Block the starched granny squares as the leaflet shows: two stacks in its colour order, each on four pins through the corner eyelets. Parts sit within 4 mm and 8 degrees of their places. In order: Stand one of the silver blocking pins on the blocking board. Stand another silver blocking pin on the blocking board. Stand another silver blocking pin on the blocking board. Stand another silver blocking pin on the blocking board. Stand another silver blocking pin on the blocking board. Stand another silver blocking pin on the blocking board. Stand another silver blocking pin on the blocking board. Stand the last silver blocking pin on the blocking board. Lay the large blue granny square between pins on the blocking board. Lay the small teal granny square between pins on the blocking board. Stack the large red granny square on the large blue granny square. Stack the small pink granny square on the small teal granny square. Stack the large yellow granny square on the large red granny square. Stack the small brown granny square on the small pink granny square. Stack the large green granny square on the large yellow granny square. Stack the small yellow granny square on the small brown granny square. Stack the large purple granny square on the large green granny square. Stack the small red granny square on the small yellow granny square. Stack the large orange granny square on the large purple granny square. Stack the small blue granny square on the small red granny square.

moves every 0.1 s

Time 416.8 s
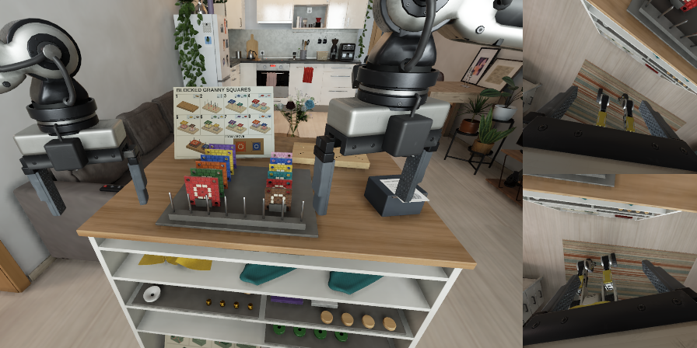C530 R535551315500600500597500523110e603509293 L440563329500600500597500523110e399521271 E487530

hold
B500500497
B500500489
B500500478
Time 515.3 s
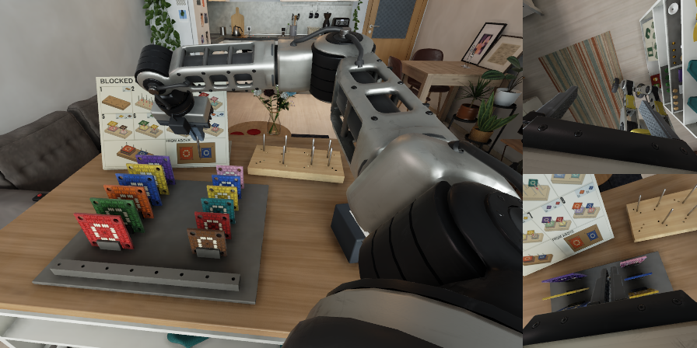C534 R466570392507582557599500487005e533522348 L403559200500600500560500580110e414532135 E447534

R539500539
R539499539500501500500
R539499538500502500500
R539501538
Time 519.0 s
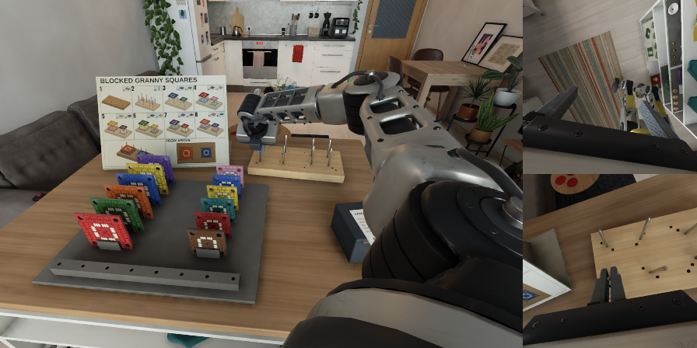C534 R502600428509582557599501484009e548536348 L403559200500600500560500580110e414532135 E447534

hold
hold
hold
hold
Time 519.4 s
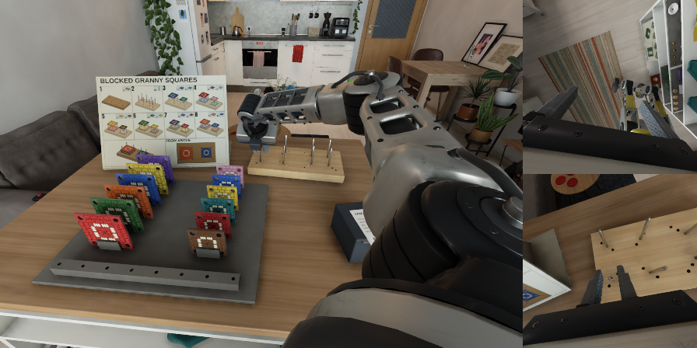C534 R502600428509582557599501484026e548536348 L403559200500600500560500580110e414532135 E447534

R500493498
R499485495
R497476492
R493470488
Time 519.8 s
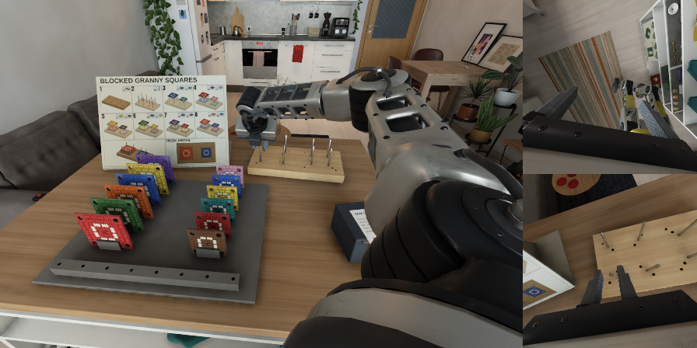C534 R502596426509582557599500484026e550534348 L403559200500600500560500580110e414532135 E447534

R481473481501500499500
R467480476502499499500
R458489474502499499500
R456495474503499500540e475491503
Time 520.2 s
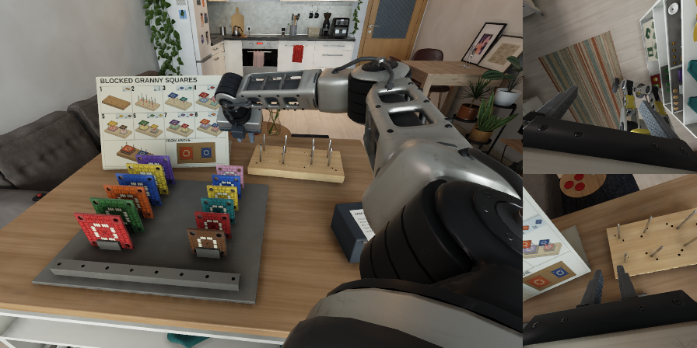C534 R489585416509580559599500485026e546531348 L403559200500600500560500580110e414532135 E447534

R456497474503499500540
R456497474503499499540
R455498473503499499540
R455498473503498500540
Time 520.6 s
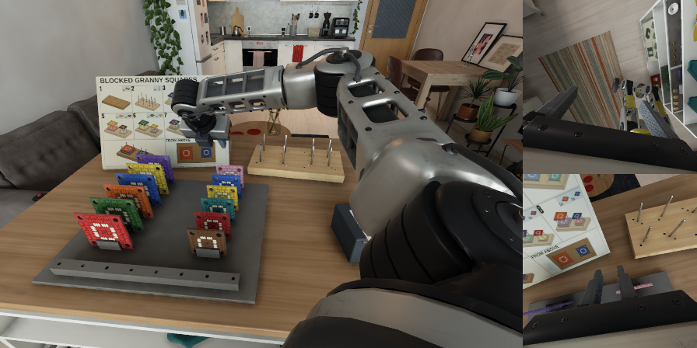C534 R472584406509578562599500486026e532528349 L403558200500600500560500580110e413532135 E447534

R455498474503498500540
R455497474503499500540
R455497474503499499540
R455497474503499499500
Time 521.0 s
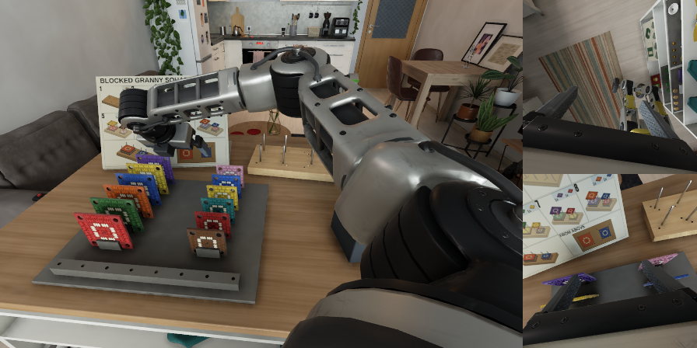C534 R449582393508574567599500488110e515527347 L403558200500600500560500580110e413532135 E447534

R456498474503498500500
R456499474503498500500
R458501476
R463506478501499500500
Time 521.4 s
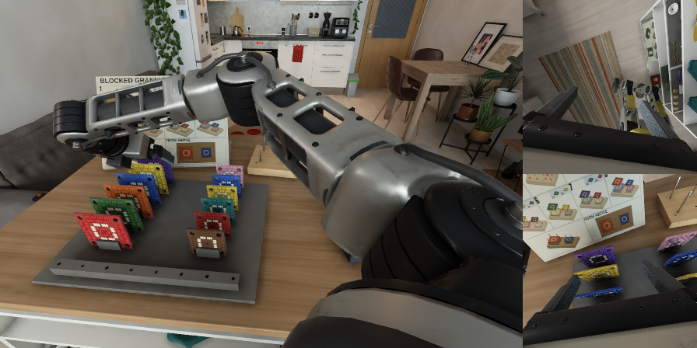C534 R430582381507571570600500490110e497528339 L403558200500600500560500580110e413532135 E447534

R476510485501499500500
R488511492
R496507498
hold
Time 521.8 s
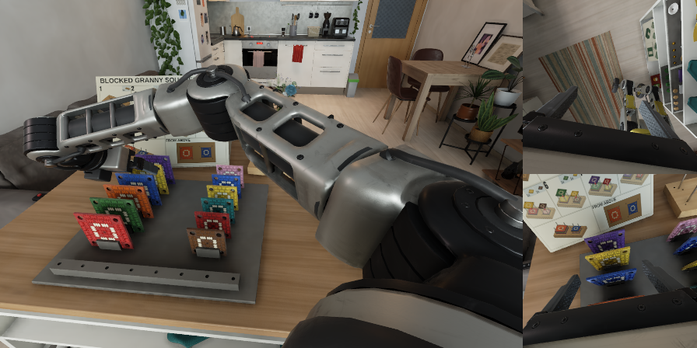C534 R423586377507571570600500491110e490531335 L403558200500600500560500580110e413532135 E447534

R500500500
hold
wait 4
R500505501
R500511501
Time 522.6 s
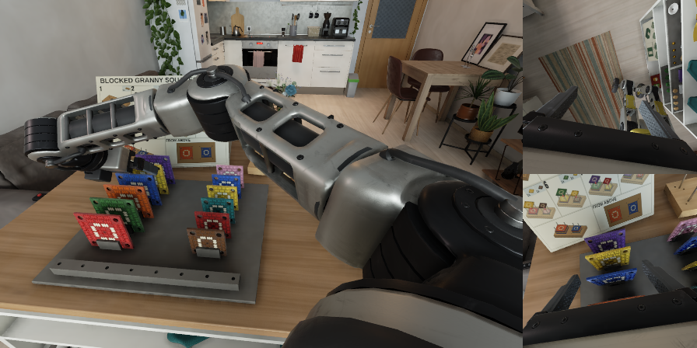C534 R423587377507571570600500491110e490532335 L403558200500600500560500580110e413532135 E447534

R500517500
R500518500
R500517500
R500513500
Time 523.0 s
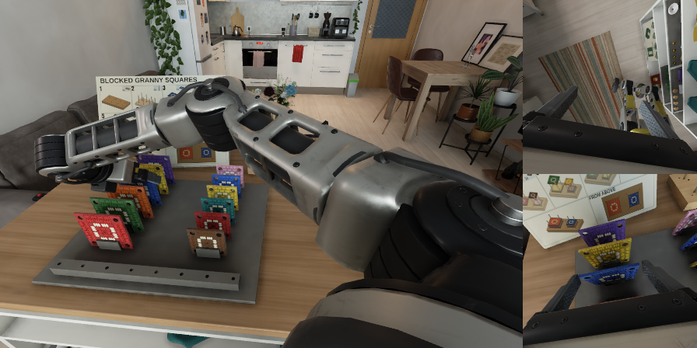C534 R423593377507571570600500491110e489535335 L403558200500600500560500580110e414532135 E447534

R500507500
hold
hold
R500500500500500500460
R500500500500500500460
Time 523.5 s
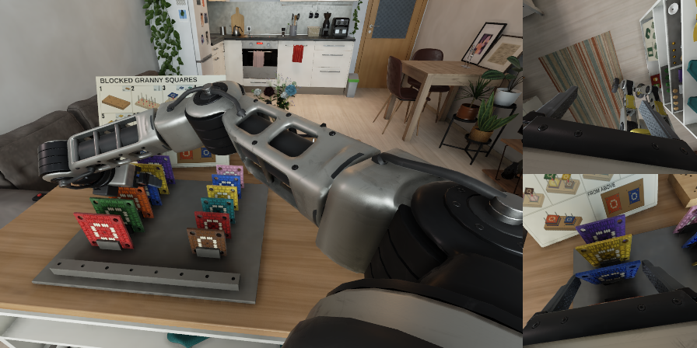C534 R423596377507571570600500491110e489536335 L403558200500600500560500580110e413532135 E447534

R500500500500500500460
R500500500500500500490
R500500500500500500490
R500500500500500500490
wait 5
R500492500
R500482500
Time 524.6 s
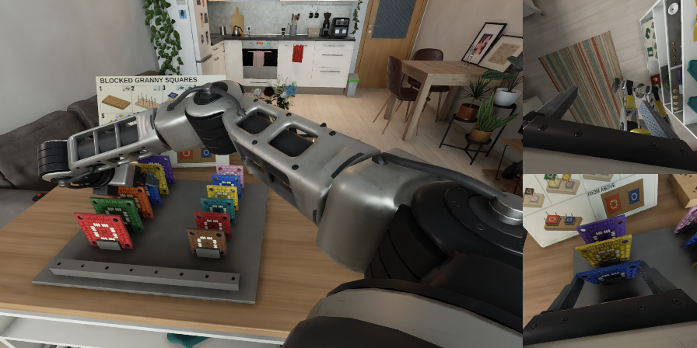C534 R423596377507571570600500491097e489536335 L403558200500600500560500580110e413532135 E447534

R500469500
R501458501500501501500
R508453504501504504500
R517455509501509508500
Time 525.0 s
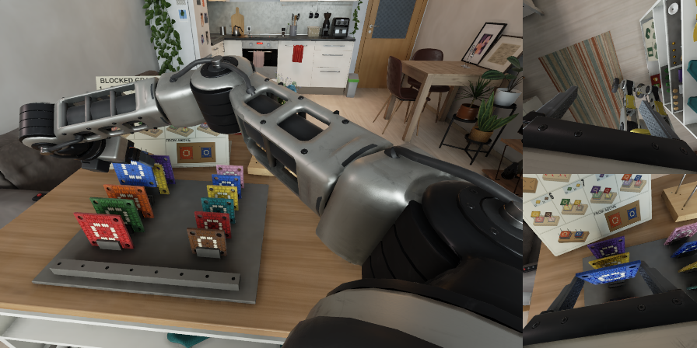C534 R424580378506571570599501490097e492527336 L403559200500600500560500580110e414532135 E447534

R531468518502520519500e529481514
R543482525503530529500e540489519
R549493528503535533500e547502521
R550498528503537535500e547507518
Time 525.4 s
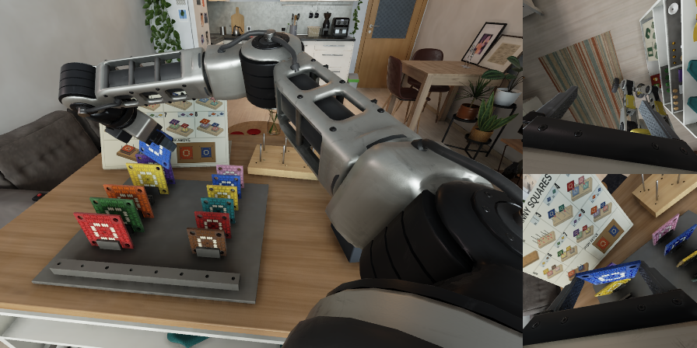C534 R439568386507570571584533458097e509523344 L403558200500600500560500580110e414532135 E447534

R550501528504537535500
R549500528505537535500
R550500528504537535500
R550500528504537535500
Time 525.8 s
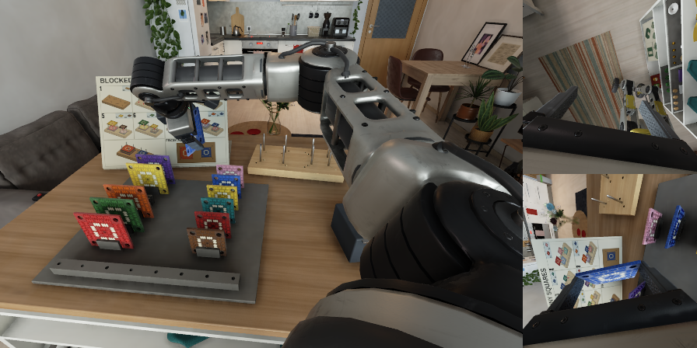C534 R461568398509571570523567430097e530527349 L403558200500600500560500580110e413532135 E447534

R549500528505537535500
R549501527505537534500
R550500527505536534500
R550500528506536535500
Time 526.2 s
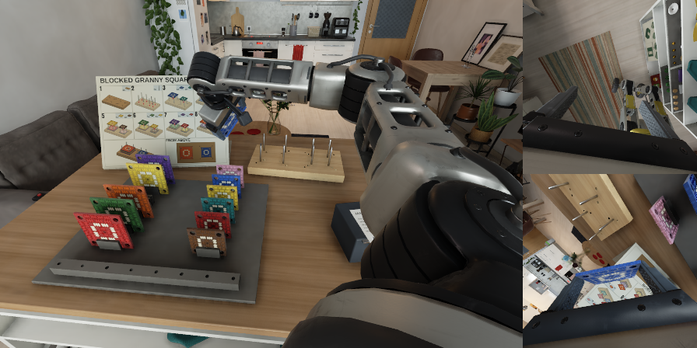C534 R485568412511571570441561447097e547532348 L403558200500600500560500580110e414532135 E447534

R549502528506537535500
R548504527506536534500
R543514524505533532500
R536525520505530529500
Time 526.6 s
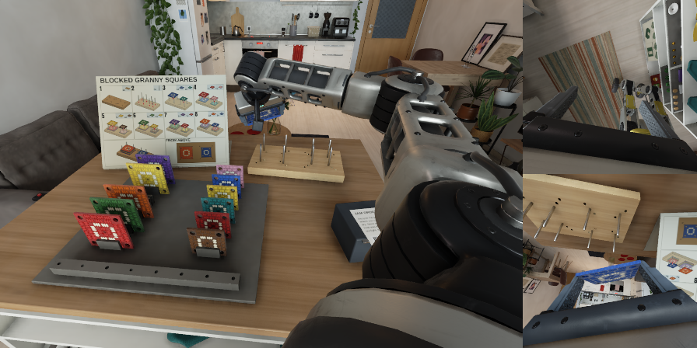C534 R506571424511571570402520495097e560536345 L403558200500600500560500580110e413532135 E447534

R521535512504521520500
R508539504502511510500
R501532500501504504500
R499522500e498501502
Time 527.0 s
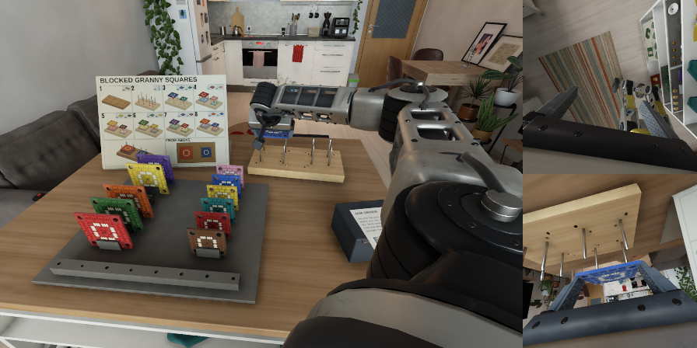C534 R512585427512570570401501516097e562539344 L403558200500600500560500580110e413532135 E447534

R499511500e499498502
hold
R500500499499500500500
hold
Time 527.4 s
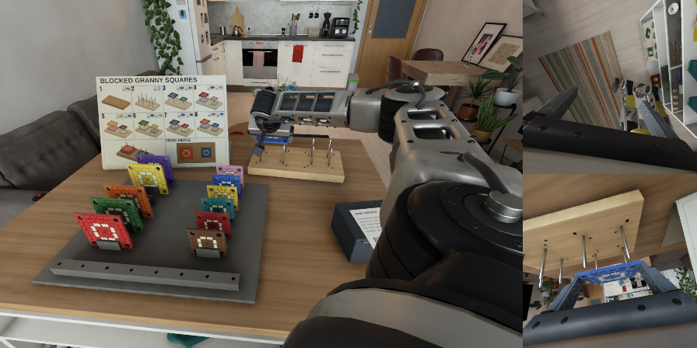C534 R512589427512571570401500516097e561539345 L403559200500600500560500580110e414532135 E447534

hold
hold
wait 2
R499502500501501500500
R499504500502501500500
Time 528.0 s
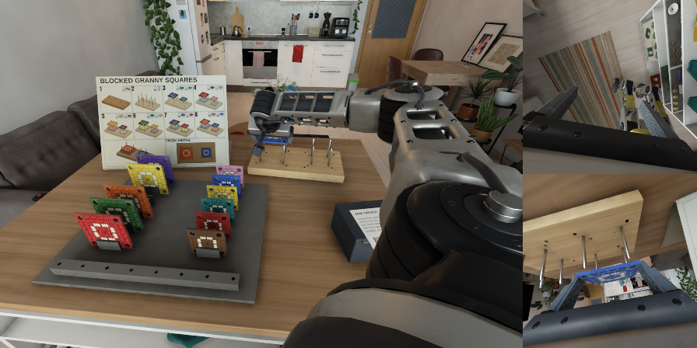C534 R511590427512570570402500517097e561539345 L403559200500600500560500580110e413532135 E447534

R500506499
R501508499
R500509500
R500509501
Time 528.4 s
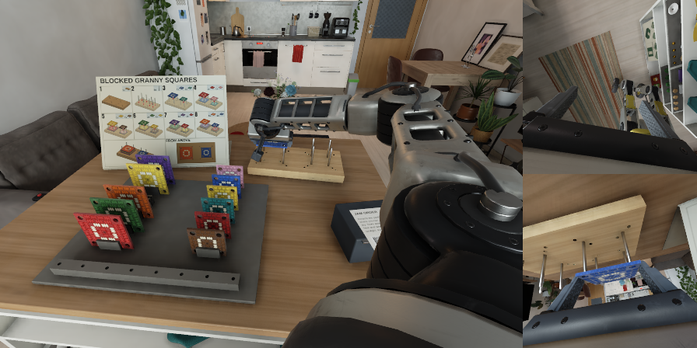C534 R511593427512570571402500517097e561540345 L403559200500600500560500580110e413532135 E447534

R500512500
R500517500
R500519500
R500518500
